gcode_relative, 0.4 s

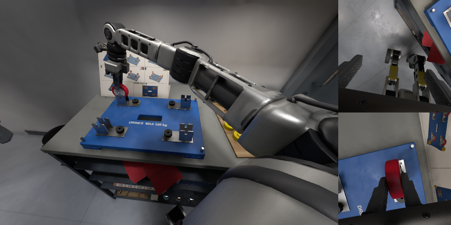R 641 -118 1001, 16 20 -97, 77 -64 0, 24. L 359 179 1108, 0 0 -100, 0 -100 0, 110. Base. Head -34 42. Camera 110 -46 1260, 62 -42 -67, -56 -83 0

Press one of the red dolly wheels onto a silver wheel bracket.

T1 G91 G1 X0.3 Y0.5 Z-2.9 A0.0 B0.0 C0.1 S0.0
